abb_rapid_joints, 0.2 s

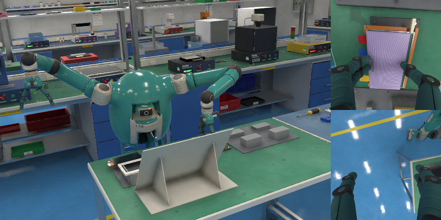R joints 89 146 -56 98 -57 106 77, 222 -575 323, 2 0 -100, 0 100 0, 126, tips 0 -75 146, 12 74 147, -12 74 147. L joints 102 95 -82 132 -85 76 70, 379 286 60, -1 0 -100, 99 17 -1, 66, tips 0 42 146, 12 -42 147, -12 -42 147. Torso joints 404. Base. Camera 1967 -358 824, -91 24 -33, 27 96 -5
T_ROB_R: MoveAbsJ [89.0,146.1,-56.0,98.4,-56.9,105.5,76.6], vmax, fine, tool0;
T_ROB_R: g_MoveTo 126.1;
T_ROB_R: Set_thumb [0.0,-74.9,145.6];
T_ROB_R: Set_index [11.5,73.7,146.7];
T_ROB_R: Set_middle [-11.5,73.7,146.7];
T_ROB_L: MoveAbsJ [102.1,94.6,-82.0,132.1,-85.1,76.2,69.9], vmax, fine, tool0;
T_ROB_L: g_MoveTo 66.2;
T_ROB_L: Set_thumb [0.0,41.5,145.7];
T_ROB_L: Set_index [11.5,-41.8,146.9];
T_ROB_L: Set_middle [-11.5,-41.8,146.8];
Set_torso [404.2];
Set_base [0.0,0.0,0.0];

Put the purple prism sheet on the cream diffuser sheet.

T_ROB_R: Set_index [11.5,73.6,146.8];
T_ROB_R: Set_middle [-11.5,73.6,146.8];
T_ROB_L: MoveAbsJ [101.4,94.1,-82.3,131.9,-86.0,75.6,70.1], vmax, fine, tool0;
T_ROB_L: g_MoveTo 51.3;
T_ROB_L: Set_thumb [0.0,35.5,145.2];
T_ROB_L: Set_index [11.5,-37.1,146.7];
T_ROB_L: Set_middle [-11.5,-37.5,146.6];
Set_base [-0.1,0.1,0.0];
